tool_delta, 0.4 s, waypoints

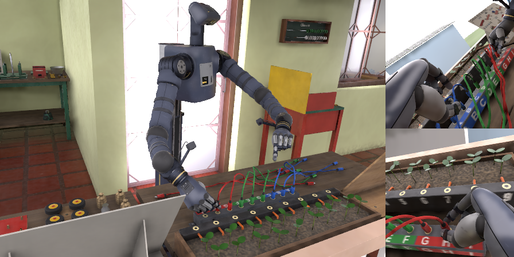R 101 545 853, 71 66 23, 29 3 -96, 4, tips 12 30 125, 16 53 126, 6 45 64, -10 42 57, -22 41 52. L 339 467 1088, -19 78 -60, 24 62 74, 15, tips 15 -26 124, 15 -68 125, 7 -44 74, -10 -40 66, -22 -39 60. Base. Camera 611, 1 32 95, 100 -4 0

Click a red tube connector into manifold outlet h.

R497500503500500500496t503516495i503485494m500500500r500501499l500501499 L500500500500500500501t500500500i500500500m500500500r500501500l500500500 B500500500
